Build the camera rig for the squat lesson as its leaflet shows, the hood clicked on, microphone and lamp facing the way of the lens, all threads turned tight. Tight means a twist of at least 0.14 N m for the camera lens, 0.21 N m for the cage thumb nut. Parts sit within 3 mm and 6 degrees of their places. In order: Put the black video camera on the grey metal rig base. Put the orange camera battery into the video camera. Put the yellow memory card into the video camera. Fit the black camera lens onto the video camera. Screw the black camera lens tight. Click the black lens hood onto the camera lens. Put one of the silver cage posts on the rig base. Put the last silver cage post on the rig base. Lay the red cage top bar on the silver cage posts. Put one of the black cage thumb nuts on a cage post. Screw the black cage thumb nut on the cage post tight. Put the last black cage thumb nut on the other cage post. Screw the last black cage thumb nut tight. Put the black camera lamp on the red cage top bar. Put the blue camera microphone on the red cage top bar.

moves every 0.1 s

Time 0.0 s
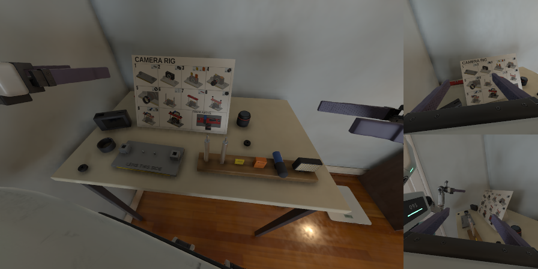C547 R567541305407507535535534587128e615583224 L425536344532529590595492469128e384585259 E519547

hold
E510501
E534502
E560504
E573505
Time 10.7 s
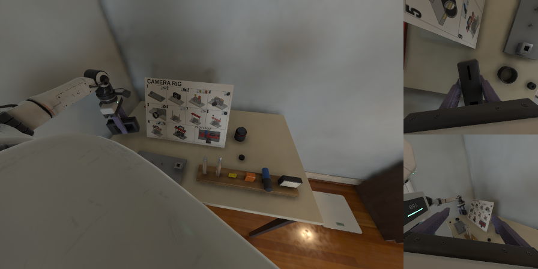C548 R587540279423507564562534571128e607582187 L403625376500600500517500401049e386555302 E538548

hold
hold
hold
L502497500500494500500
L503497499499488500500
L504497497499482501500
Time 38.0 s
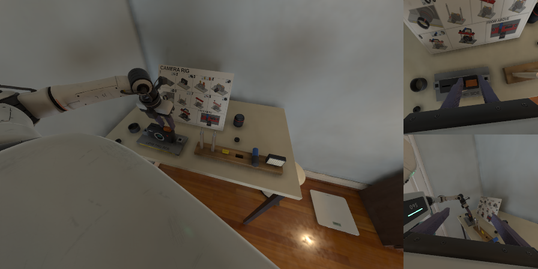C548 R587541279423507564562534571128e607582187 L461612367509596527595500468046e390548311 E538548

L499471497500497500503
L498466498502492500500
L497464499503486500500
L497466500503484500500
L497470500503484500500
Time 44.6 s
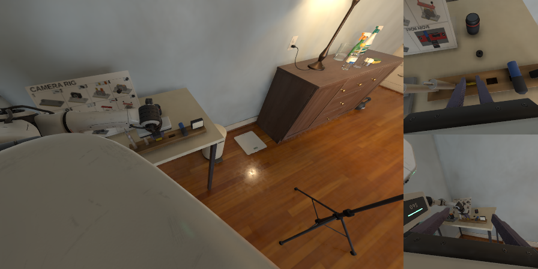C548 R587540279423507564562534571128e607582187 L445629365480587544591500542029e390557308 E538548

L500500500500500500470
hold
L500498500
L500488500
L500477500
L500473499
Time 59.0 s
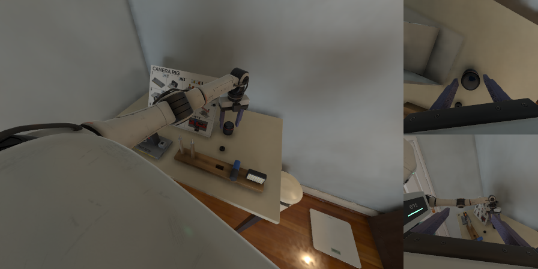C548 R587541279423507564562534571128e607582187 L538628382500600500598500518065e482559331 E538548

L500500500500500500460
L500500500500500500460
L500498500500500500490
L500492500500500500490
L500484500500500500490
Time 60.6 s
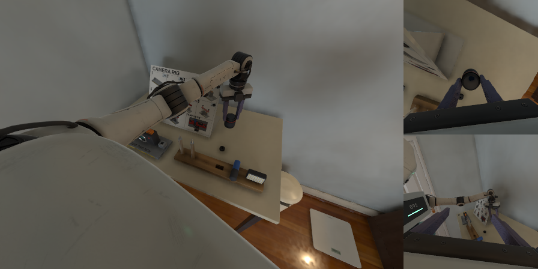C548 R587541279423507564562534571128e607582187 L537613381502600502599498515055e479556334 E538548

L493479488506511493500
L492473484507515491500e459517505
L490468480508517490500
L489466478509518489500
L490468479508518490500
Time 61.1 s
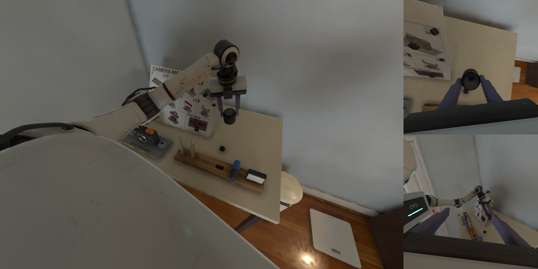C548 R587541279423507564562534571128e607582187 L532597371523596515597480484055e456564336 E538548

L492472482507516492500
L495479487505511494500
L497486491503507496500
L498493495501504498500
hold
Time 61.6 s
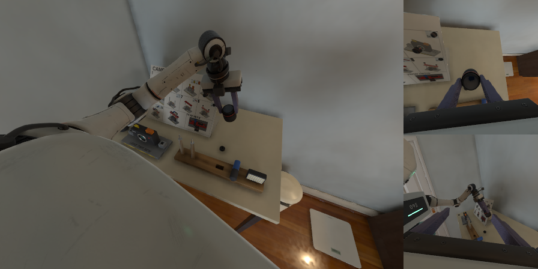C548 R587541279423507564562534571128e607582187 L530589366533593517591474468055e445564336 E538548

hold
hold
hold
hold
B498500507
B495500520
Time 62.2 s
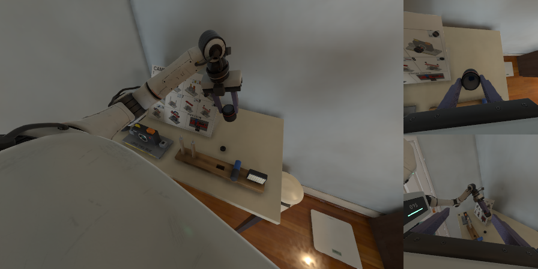C548 R587541279423507564562534571128e606582186 L530589366533593517591474468055e446564337 E538548

L499499500500500499500 B491500535
L498499501 B487499547
B484499557
R499500500 B483499565
R499500501 L499499499 B482499570
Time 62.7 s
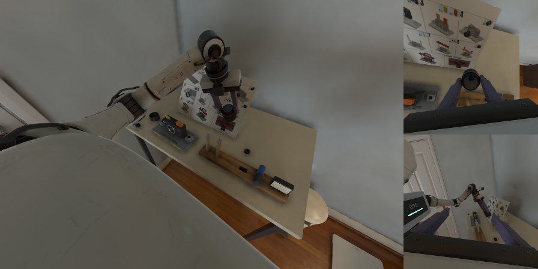C548 R587541280423507563562534571128e607582185 L530589366534593517591473468055e448564338 E538548

B481499573
B481499572
B482499568
R501500499500500500500 B484499561
B486499552
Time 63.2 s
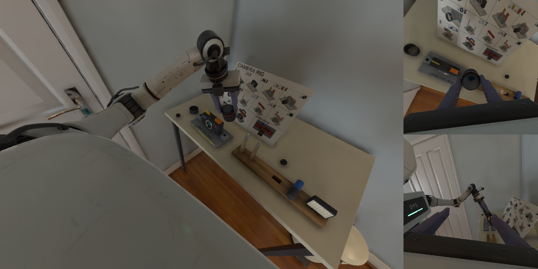C548 R587541280423507563561534571128e607582186 L529589366534592517591473468055e447564338 E538548

B489499540
L501499500 B493500527
L502499500 B497500513
R502500499 L502500500
R501500499
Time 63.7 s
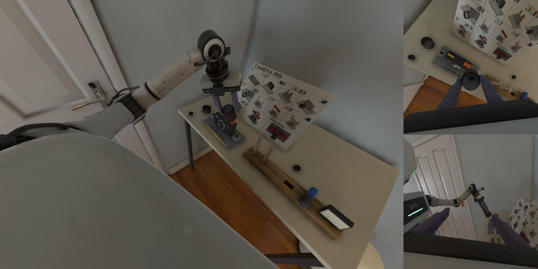C548 R588541279423507563562534571128e607582187 L530589366534593517591473467055e444564336 E538548

hold
L500499500
R500500500
hold
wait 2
L494504502501502496500
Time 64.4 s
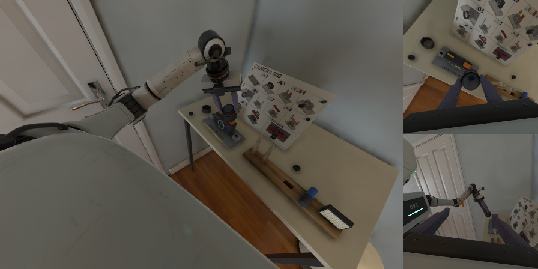C548 R587541279423507563562534571128e607582187 L530589366534593517591473468055e445564336 E538548

L488508503502505491500
L480513505504508486500
L475516506505510482500
L475518506505509481500e431499470
L477518506506508481500e439492469
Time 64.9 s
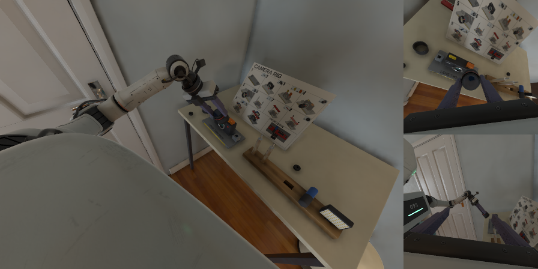C548 R588541279423507563562534571128e607582187 L520597368560578517575453453055e416568325 E538548

L481518506507505481500
L486519506507502480500
L490521506508499480500
L494525507509495479500
L497527508510492478500
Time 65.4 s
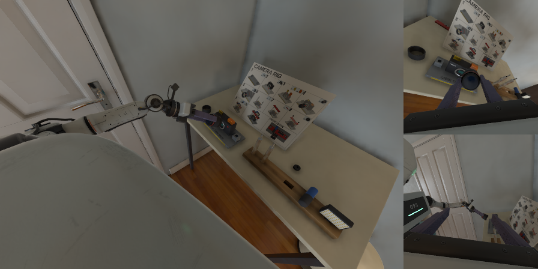C548 R587541279423507563561534571128e607582187 L513608372585547525552436443055e398573307 E538548

L500528508510489478500
L503528507509487479500e538566441
L505526506508487481500e551558444
L506522504506488484500e558546451
L505516502505491488500
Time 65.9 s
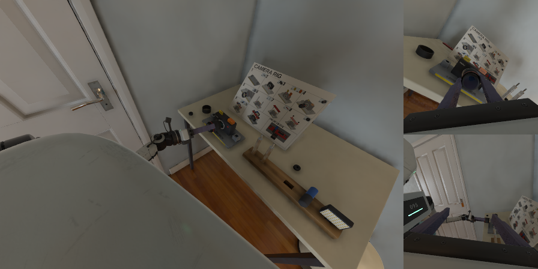C548 R587541279423507563562534571128e607582187 L514622376587508549539428443055e420605277 E538548

L504510500504494492500
L502504500502497496500
L501501500
hold
hold
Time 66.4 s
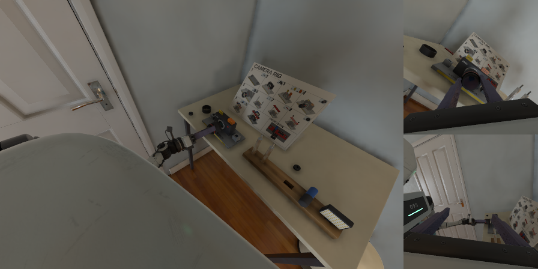C548 R587541279423507563562534571128e607582187 L515626376584500554537427443055e429609272 E538548

hold
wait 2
L501499501
L503499502
L505499503
L505499503
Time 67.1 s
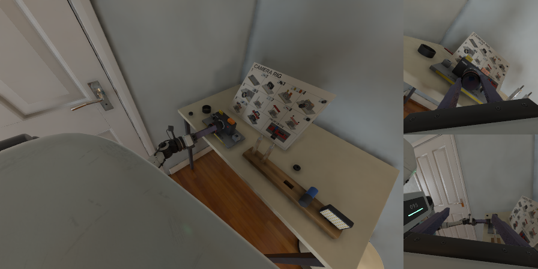C548 R587541279423507563562534571128e607582187 L516625377584500554537427442055e430609273 E538548

L504499503
L504500503
L505500503
L504499502
L500500500
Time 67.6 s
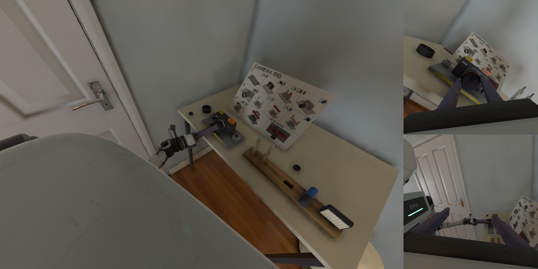C548 R587540279423507563562534571128e607582187 L518625378584500554537427443055e432610274 E538548

L500499500
hold
hold
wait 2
L500499500502500501500
L501499500513500507500
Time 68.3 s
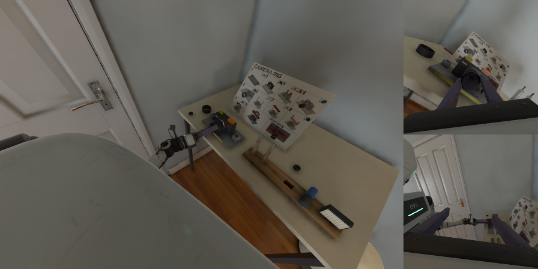C548 R587540279423507563562534571128e607582187 L518625378584500554537428442055e431610274 E538548

L502499500525500514500
L503499500534500520500
L503499500539500524500
L503499500541500526500
L503499501542500526500
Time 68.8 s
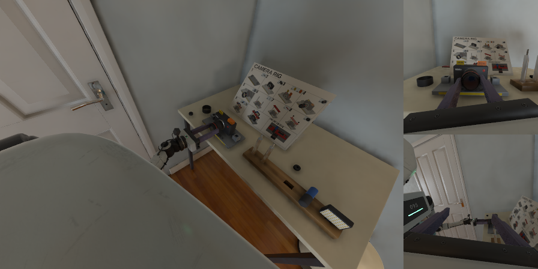C548 R587540279423507563562534571128e607582187 L518625378584500554553492416055e437611272 E538548

L503499501542500526500
L503499501542500526500
L503499501537500523500
L502499500530500519500
L501499500518500511500
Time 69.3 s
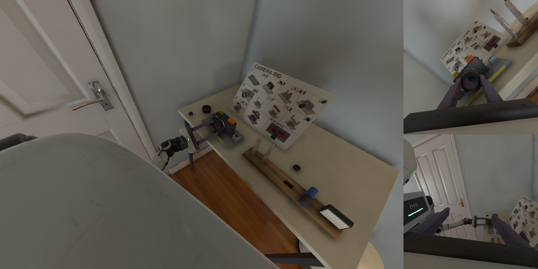C548 R587540279423507563562534571128e607582187 L518625378585500553539568438055e441612270 E538548

L499499499
L498499498
L497499497
hold
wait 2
L500499499
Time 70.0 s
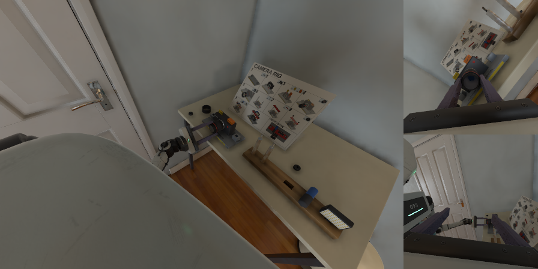C548 R587541279423507563561534571128e607582187 L518625377584500554536573442055e441612270 E538548

hold
L499499499
hold
L500499500
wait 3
L500500500500500500510
L500500500500500500509
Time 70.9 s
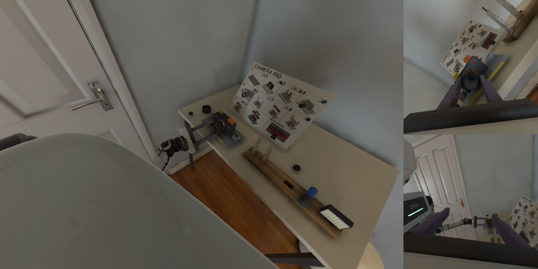C548 R587541279423507563562534571128e607582187 L518625378585500553536573442057e441612270 E538548

hold
hold
L500500499497500498500
L498500499484500490500
L497500499471500481500
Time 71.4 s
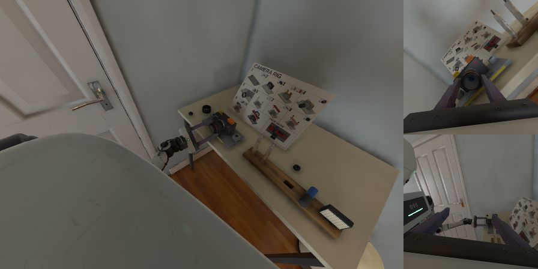C548 R587541279423507563562534571128e607582187 L517625378584500553543558431064e440612270 E538548

L498500499460500474500
L499501499454500471500
L500500500452500469500
L500500500451500468500
L500500500451500469500
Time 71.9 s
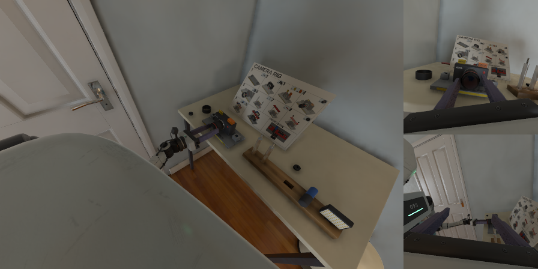C548 R587541279423507563562534571128e607582187 L517625377584499554549459423064e434610272 E538548

L500500500451500469500
L500500500451500469500
L500501500451500469500
L500500500451500469500
L500500499451500469500
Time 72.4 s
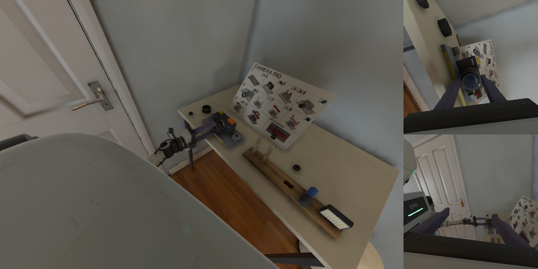C548 R587541279423507563562534571128e607582187 L517625377584500554502400497064e425607277 E538548

L500500499452500469500e488494508
L500500500452500469500
L500500500451500469500
L500500500451500469500
L500500500451500469500
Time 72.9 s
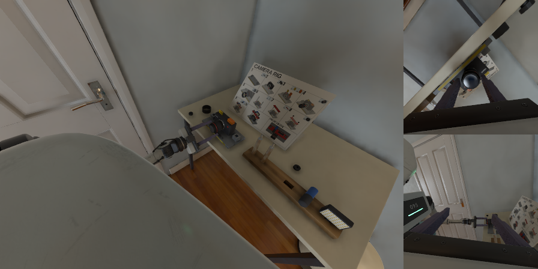C548 R587540279423507563562534571128e607582187 L517625377584500554453452573064e418603283 E538548

L500500500452500469500
L500500500452500469500
L500500500451500469500
L500499500451501469500
L500500500452500469500
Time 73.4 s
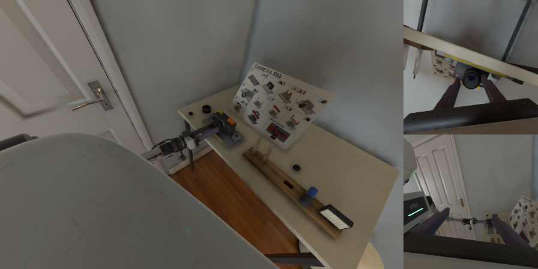C548 R587540279423507563562534571128e607582187 L517625377584501554455556569064e412598290 E538548

L500500500452500469500
L500499500453500469500
L499499501458500473500
L500500500467500479497
L500500500482500488500
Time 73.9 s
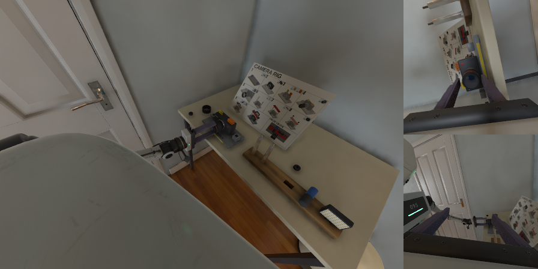C548 R587540279423507563562534571128e607582187 L517625377584500554496600506064e409593296 E538548

L500500500
hold
L500500500500501501497
hold
L500499500501500500497
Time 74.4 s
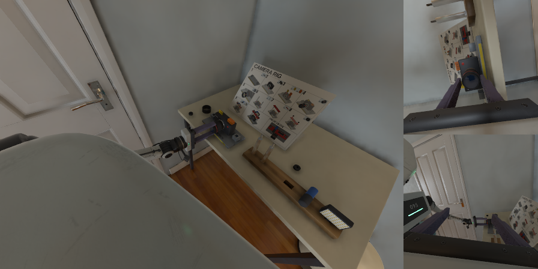C548 R587541279423507563562534571128e607582187 L517626377585501553496600504056e409592297 E538548

hold
L500499500500500500497
hold
L500499500504500502500
L500499500516500509500e503507492
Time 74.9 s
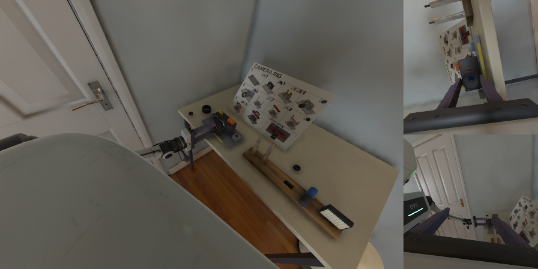C548 R587540279423507563562534571128e607582187 L517626377584501553493599510056e409592296 E538548

L500499500529500518500
L501498500540500525500
L501499500546500529500
L500499500548500530500
L500499499548500530500
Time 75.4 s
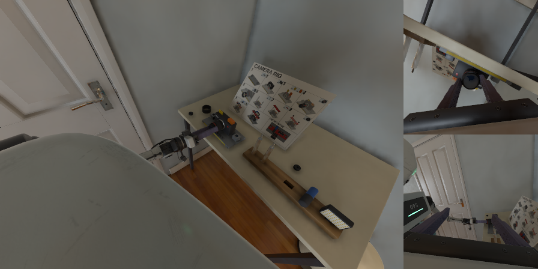C548 R587540279423507563562534571128e607582187 L517625377584501554452548574056e412597290 E538548

L500499499548500530500
L501499499549500530500
L501499499549500530500
L500499499548500530500
L500499499548500530500
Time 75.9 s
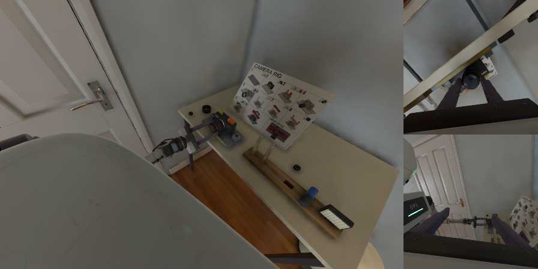C548 R587540279423507563562534571128e607582187 L517625377584501554455444570056e417602284 E538548

L500499499548500530500
L500499499548500530500
L500499499548500530500
L500499499548500530500
L500499499548500530500
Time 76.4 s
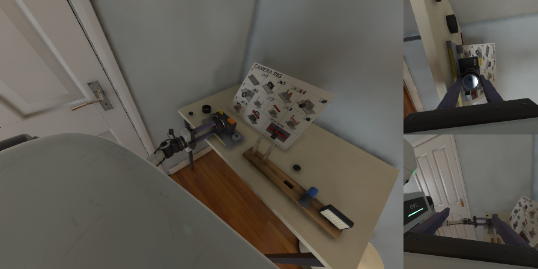C548 R587540279423507563562534571128e607582187 L517625377584500554506401491056e424607278 E538548

L500499499548500530500
L500499499548500530500
L500499500548500530500
L500499500549500530500
L500499500549500530500
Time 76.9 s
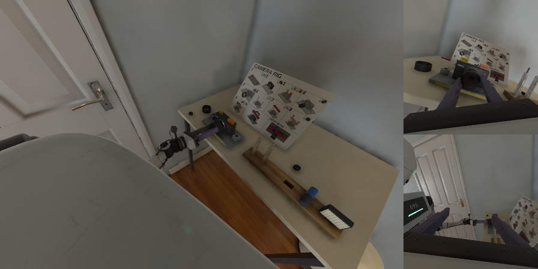C548 R587540279423507563562534571128e607582187 L517625377584500554550463422056e433610273 E538548

L500499500548500530500
L500499500548500531500
L500499500549500531500
L500500500549500531500
L500500500548500530500
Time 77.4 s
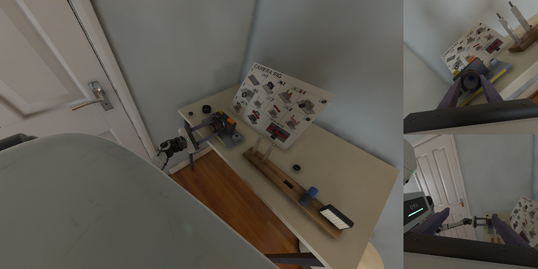C548 R587540279423507563562534571128e607582187 L517625377585500553541564435056e440612270 E538548

L500500500542500527500
L500500500534500522497e509500498
L500500500519500513500
hold
L500500501502499501500
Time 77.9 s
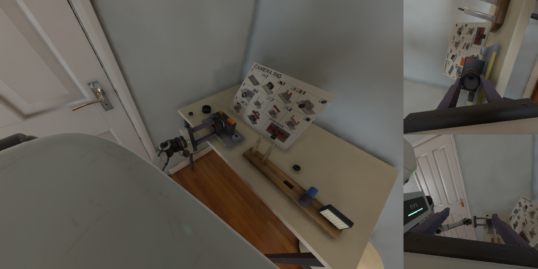C548 R587541279423507563562534571128e607582187 L517626377585501553521592466056e443612269 E538548

hold
hold
L500500501501500500500
hold
hold
L500500501501500500511
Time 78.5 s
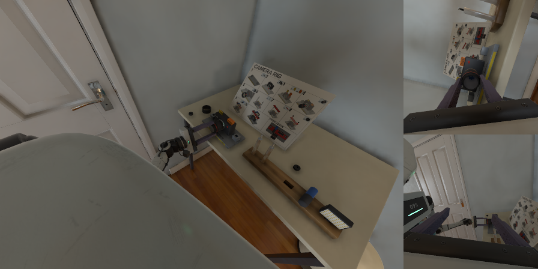C548 R587541279423507563562534571128e607582187 L517626377585500553521592467055e443612269 E538548

hold
hold
hold
hold
hold
L500500500487500492500
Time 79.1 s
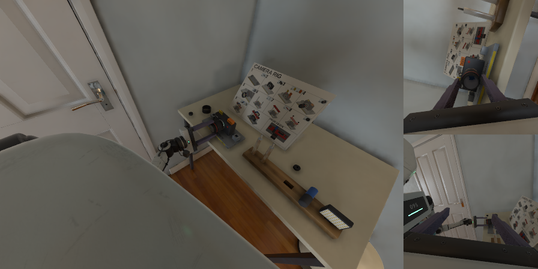C548 R587541279423507563562534571128e607582187 L517626377585500553521592468066e443612270 E538548

L500500500473500483500
L500500499464500477497
L500500499459500474500
L500500500457500473500
L500500500456500472500
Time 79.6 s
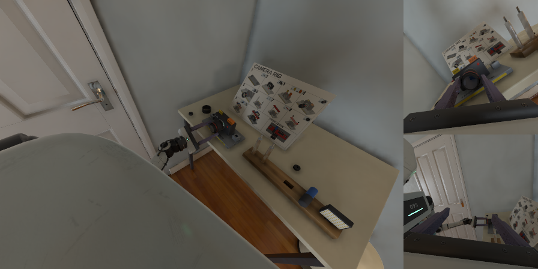C548 R587541279423507563562534571128e607582187 L517625377584500553550537422063e439611271 E538548

L500500500456500472500e492499503
L500500500457500472500
L500500500462500475500
L500500500469500480497
L500500500482500489500
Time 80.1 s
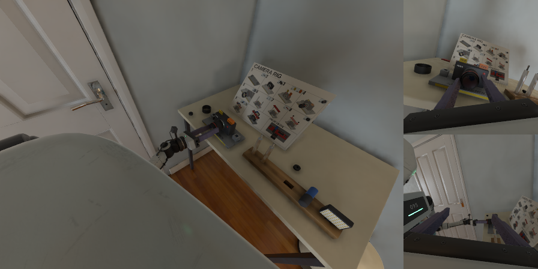C548 R587540279423507563562534571128e607582187 L518625377584499554547452426063e434610273 E538548

hold
L500500500499500500500
L500500500500500500497
hold
L500500499500500500497
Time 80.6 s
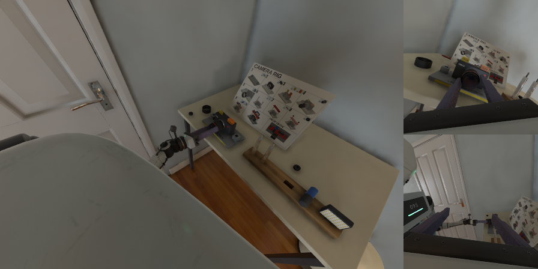C548 R587540279423507563562534571128e607582187 L517625378584500554545446429058e433610273 E538548

hold
L501499499500500500497
hold
L500499500503500501500
L500499500513501508500
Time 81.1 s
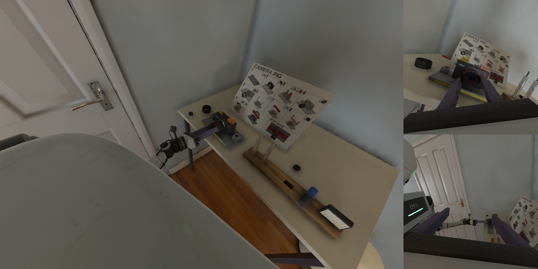C548 R587540279423507563562534571128e607582187 L517625377584500554547450427056e433610272 E538548

L500499500526500516500
L500500500536500523500
L500500500542500527500
L500500500544500528500
L500500500545500529500
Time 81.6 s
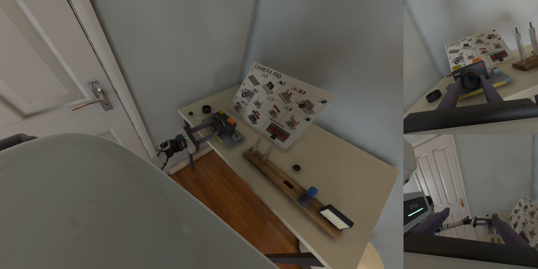C548 R587540279423507563562534571128e607582187 L517625377584500554551532420056e438611271 E538548

L500500501545500529500
L501500501544500528500
L500500501539500525500
L500501501532499520500
L500501501519499512500
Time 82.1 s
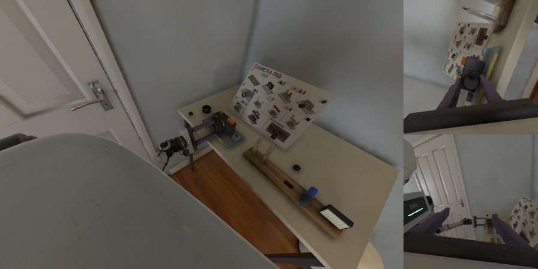C548 R587541279423507563562534571128e607582187 L517625377584500554522591465055e442612269 E538548

L500500501507500504497
hold
L500499500501500501500
hold
hold
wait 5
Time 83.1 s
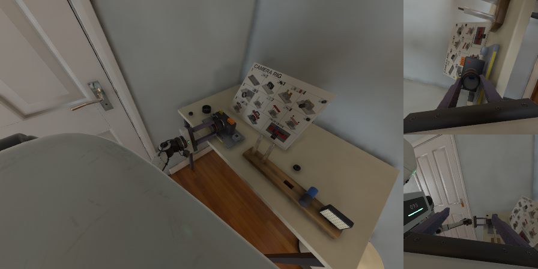C548 R587540279423507563562534571128e607582187 L517625377585500553521592467055e442612269 E538548

L500499500501500501511
hold
hold
L500499500501500500500
hold
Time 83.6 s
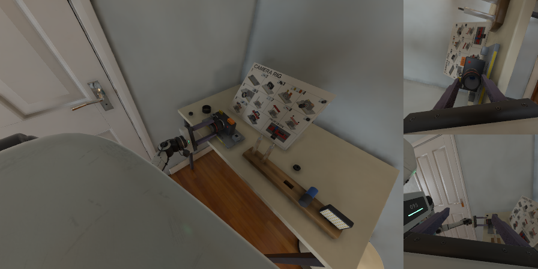C548 R587540279423507563562534571128e607582187 L517625377585500553520592468066e442612269 E538548

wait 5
L500501500
hold
hold
L500500500
hold
L499500499
L491500494
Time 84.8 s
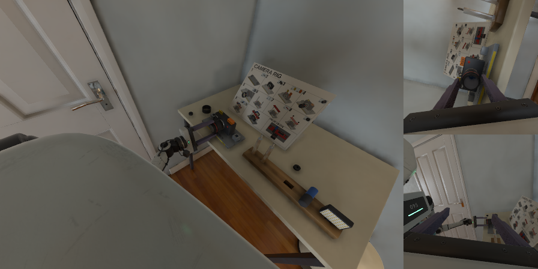C548 R587541279423507563562534571128e607582187 L517625377585500553520592468066e442612269 E538548

L481499489500500500504e491499487
L472495490499501500500e483498488
L467489497497502501513e474496498
L469481512497505506500
L475477525499507513500
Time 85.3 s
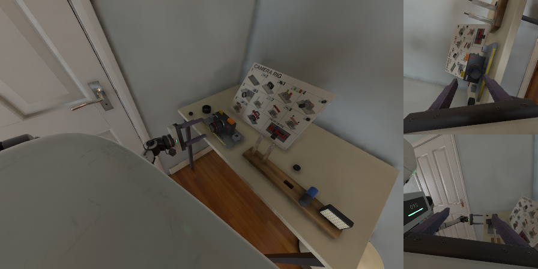C548 R587540279423507563561534571128e607582187 L503620376586505550515592464079e430610269 E538548

L489483530503508520500
L501492529507508524500
L507497529510508526500
L508499528510508527500e492476548
L507499527510507527500e498475546
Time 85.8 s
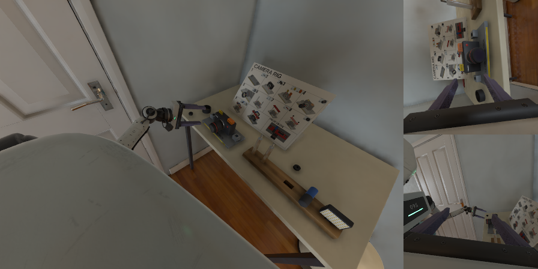C548 R587540279423507563562534571128e607582187 L502616392583538540469592477079e417598296 E538548

L507498528510507527500e503474545
L506498528510507527500e509474543
L505498528511507527500e516474540
L505497529511508527500e522475537
L505496529510508527500e528476534
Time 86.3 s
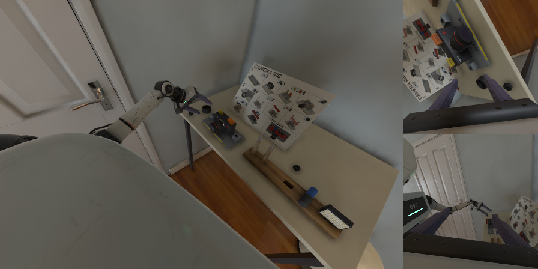C548 R587541279423507563562534571128e607582187 L506615408561568540425566501079e424584319 E538548

L505496529510507527500e532478530
L505496529510507527500
L505497530510507526500
L506501529510507526500
L505513525509507523500e532479514
